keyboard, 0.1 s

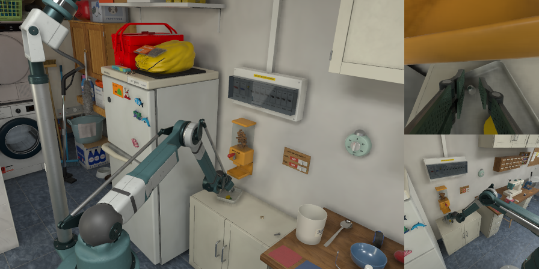R 238 1185 1941, 33 69 65, 71 27 -65, 30. Camera 1845, 1 37 93, 100 -3 0

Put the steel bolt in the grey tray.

> a1 r4 s2
